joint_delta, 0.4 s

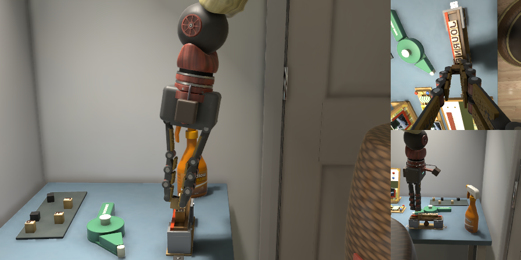R joints 28 -19 79 84 13 28 -108, 447 -185 105, 17 3 -99, -92 35 -15, 15. Torso joints 127. Base. Camera 542 492 381, -18 -95 -24, -98 19 -1

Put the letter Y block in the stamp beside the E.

R501481516508528498399485 B500500500
